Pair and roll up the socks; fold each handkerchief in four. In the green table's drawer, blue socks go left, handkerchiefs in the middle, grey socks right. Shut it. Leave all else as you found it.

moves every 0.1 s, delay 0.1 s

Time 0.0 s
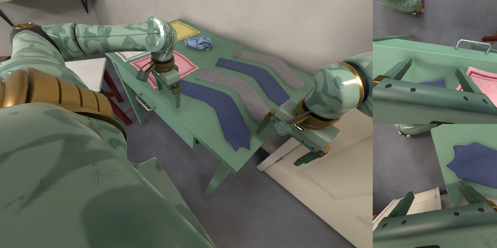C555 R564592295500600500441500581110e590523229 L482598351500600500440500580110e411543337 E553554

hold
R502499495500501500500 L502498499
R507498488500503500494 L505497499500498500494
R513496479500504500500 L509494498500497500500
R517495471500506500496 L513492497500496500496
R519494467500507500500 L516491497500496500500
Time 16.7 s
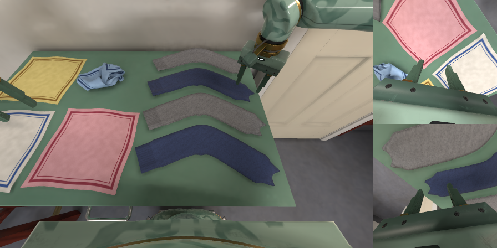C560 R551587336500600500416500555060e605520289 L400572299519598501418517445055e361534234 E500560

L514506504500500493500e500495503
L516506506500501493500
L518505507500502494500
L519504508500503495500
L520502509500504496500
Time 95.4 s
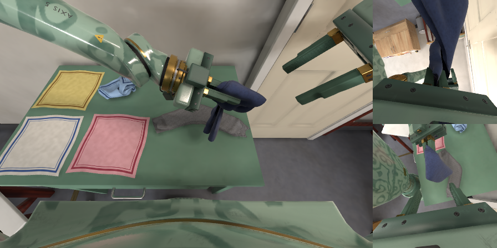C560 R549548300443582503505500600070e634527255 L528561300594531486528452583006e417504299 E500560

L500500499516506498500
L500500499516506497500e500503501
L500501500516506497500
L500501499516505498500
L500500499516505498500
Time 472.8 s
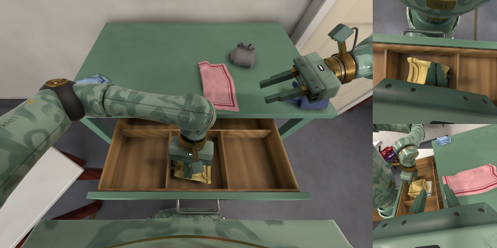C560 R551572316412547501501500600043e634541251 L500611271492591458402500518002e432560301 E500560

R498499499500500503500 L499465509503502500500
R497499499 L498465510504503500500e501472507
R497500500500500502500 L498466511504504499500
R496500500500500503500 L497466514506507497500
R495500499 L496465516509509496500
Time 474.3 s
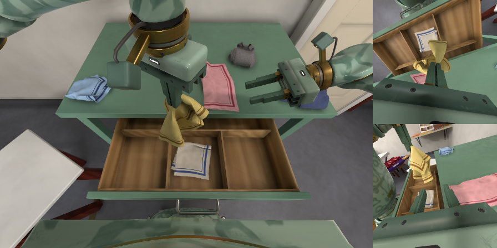C560 R540572316407536500500500600043e632545256 L493557299506600505420502560002e420523302 E500560

R490499499500500503500 L493475520509510492500
R489500499501500503500 L493476520509510492500
R489501499500500503500 L493478521509509492500
R489500500500500503500 L493478522508509492500
R488500499500500502500 L492479521508510492500e490515498
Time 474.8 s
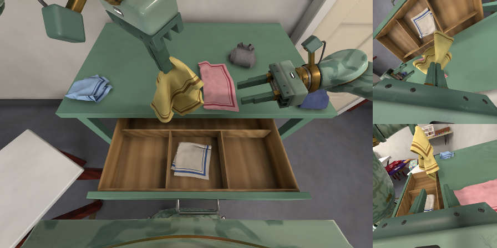C560 R535573316405531500500500600043e631546258 L489546309521596517432503573002e413526300 E500560

R488500499500501502500 L492480520509510492500e493517499
R491500499500500502500 L493485517508507494500e495514499
R493499500500500502500 L495489512505505496500e497509499
L498494506503503498500e499506500
R499500499
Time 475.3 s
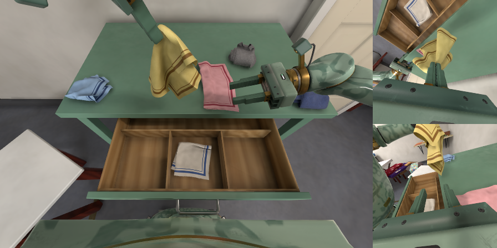C560 R530573316404528500501500600043e629548261 L486537318535591524443500582002e410533300 E500560

hold
hold
hold
hold
hold
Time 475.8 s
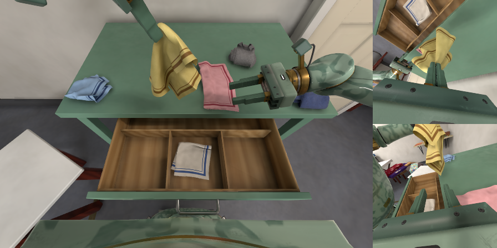C560 R530573316404528501501500600043e630548260 L486537318535591524443500582002e410533300 E500560

hold
hold
hold
hold
hold
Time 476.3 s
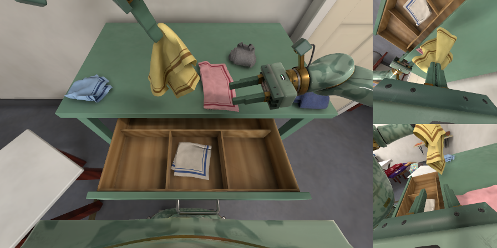C560 R530573316404528501501500600043e630548260 L486537318535591524443500582002e410533300 E500560

hold
hold
hold
hold
hold
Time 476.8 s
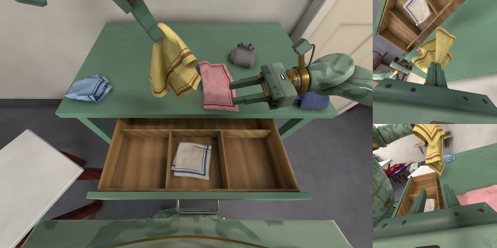C560 R530573316404528501501500600043e630548260 L486537318535591524443500582002e410533300 E500560

hold
hold
hold
hold
hold
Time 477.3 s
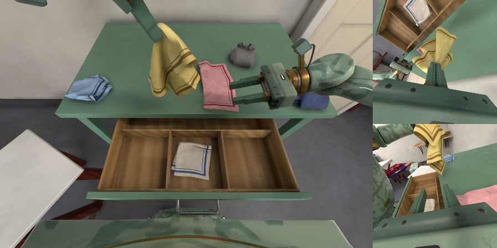C560 R530573316404528501501500600043e630548260 L486537318535591524443500582002e410533300 E500560

hold
hold
hold
hold
hold
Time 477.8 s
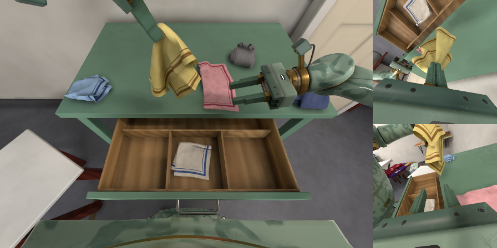C560 R530573316404528501501500600043e630548260 L486537318535591524443500582002e410533300 E500560

hold
R493502499500503501500
R485505498501507501500
R476509497501511501500
R471511497501515502500
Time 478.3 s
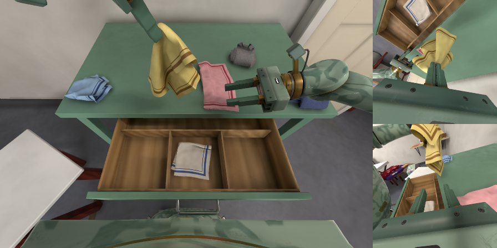C560 R524575315404527510510499600043e629550261 L486537318535591524443500582002e410533300 E500560

R470511499500516503500
R470510501500516503497
R471508502501516503500
R473506503501516503500e481477536
R476507504500513502500e478485534
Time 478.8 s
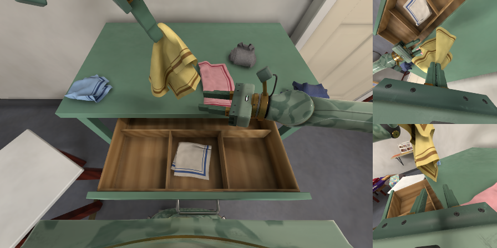C560 R508581316410521537538500593040e623547272 L486537318535591524443500582002e410533300 E500560

R478509505500509500500e475493531
R478507506500505500500e477501525
R477506508e477503522
R478506510
R480504512
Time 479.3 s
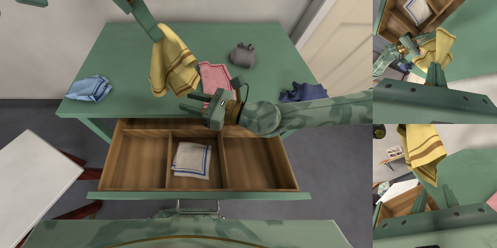C560 R496585321413520545546500589040e610547286 L486538318535591524443500582002e410533300 E500560

R485503511
R490501508
R495500504
hold
hold
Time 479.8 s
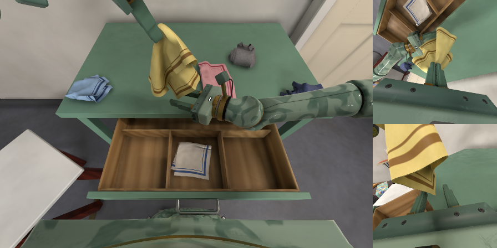C560 R491586325413521545546500589040e605548289 L486538318535591524443500582002e410533300 E500560

hold
hold
R498498500500500500478
R497497501500500500460
hold
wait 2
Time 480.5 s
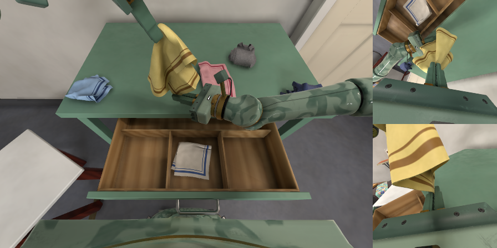C560 R490585325413521545546500589002e605547290 L486538318535591524443500582002e410533300 E500560

R503499499501497500500 L500500499
R506498499500493500500 L499501499
R510496499500488500500 L499502500
R513494499500484499500 L499503500
R516493499500484498500 L498503499
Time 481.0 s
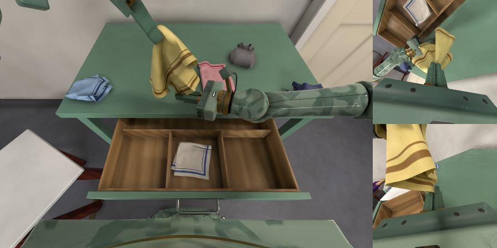C560 R494584325407521530531500595002e611552284 L486539318535591524443500582002e409534300 E500560

R517491500500484498500 L497503499
R517489499500484499500 L496503499
R517487499500484500500 L495503499
R517481500500486500500 L493503499500501500500
R517475500500488499500 L490504499500502499500
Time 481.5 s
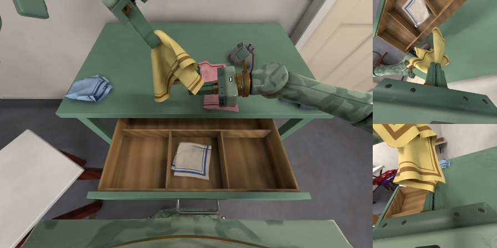C560 R504577325403523504504500600002e614560278 L483541318535591524444500583002e407536298 E500560

R517470501500489498500 L487504499501503499500
R516467501500489498500 L485504500501503500500
R512466501500489498500 L486503500500502500500
R507465500500491497500 L487501500500502500500e491508495
R501464501500496496500 L489500500501502499500
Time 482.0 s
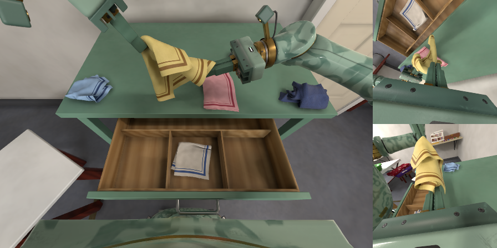C560 R511560326405527486485500599002e614550281 L476542318537590523447500585002e401541295 E500560

R497462501501500494500 L491499500501502499500
R495460501501502494500 L492498501500502500500
R495459501501503494500 L492498501500502500500
R495460502501503494500e494468507 L493498501501502499500
R495462502501502494500 L493498500501502499500
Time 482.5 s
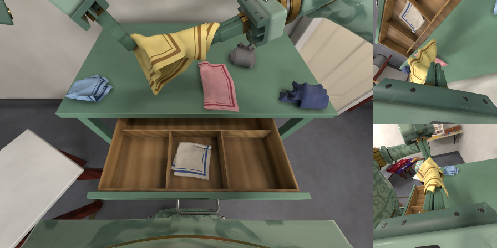C560 R509538327408537489488500599002e612535285 L472542319540589522451500587002e398543293 E500560

R495468501501502494500 L492498500500502499500
R497473501501503494500 L491498501500502499515
R498481501501502495500 L489498501501503499500
R499489500501501496500 L487498500501503499518
R500495500500501498500 L488498499501503499500
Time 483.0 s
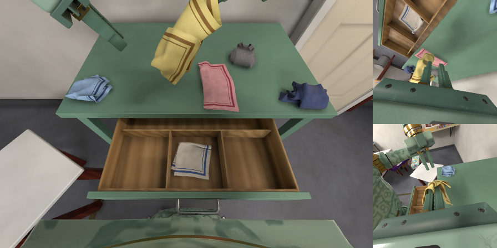C560 R508526327411546492491500600002e609526287 L467541319542588521455500589031e395544291 E500560

R500497499 L490498499
L495498499500501500500
hold
L500500500
hold
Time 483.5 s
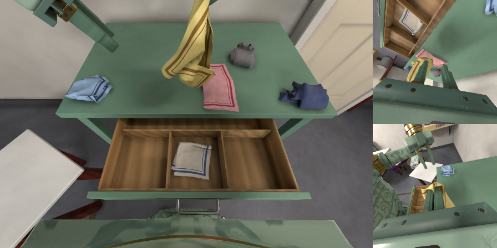C560 R508525327412547493492500600002e609524287 L464541319544588521457500590034e392545289 E500560

hold
L500499499
hold
hold
hold
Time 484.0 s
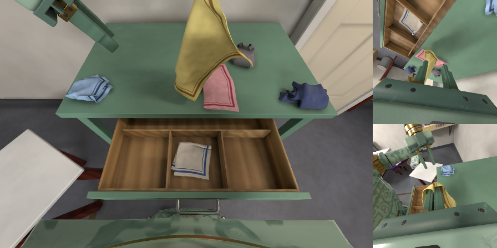C560 R507525327412547493492500600002e609524287 L463541319544588521457500590034e392545289 E500560

hold
hold
hold
hold
hold
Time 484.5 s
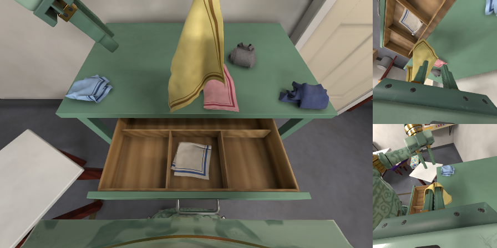C560 R507525327412547493492500600002e609524287 L463541319544588521457500590034e392545289 E500560

hold
hold
hold
hold
hold
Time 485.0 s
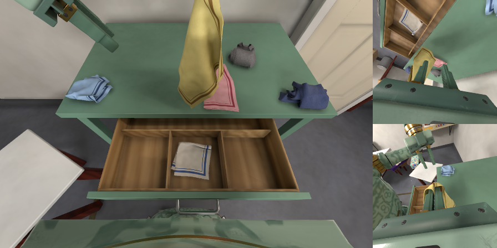C560 R507525327412547493492500600002e609524287 L463541319544588521457500590034e392545289 E500560

hold
hold
hold
hold
hold
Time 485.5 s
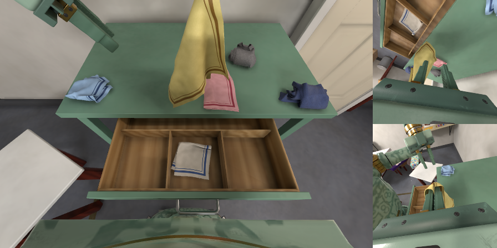C560 R507525327412547493492500600002e609524287 L463541319544588521457500590034e392545289 E500560

hold
hold
hold
hold
hold
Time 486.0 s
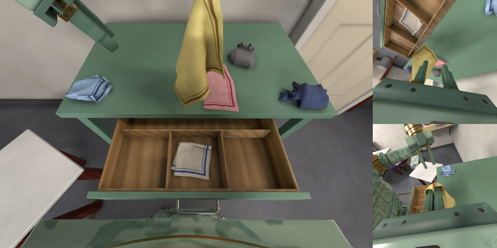C560 R507525327412547493492500600002e609524287 L463541319544588521457500590034e392545289 E500560

hold
hold
hold
hold
hold
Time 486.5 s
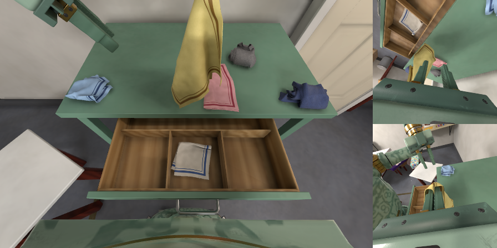C560 R507525327412547493492500600002e609524287 L463541319544588521457500590034e392545289 E500560

hold
hold
hold
hold
hold
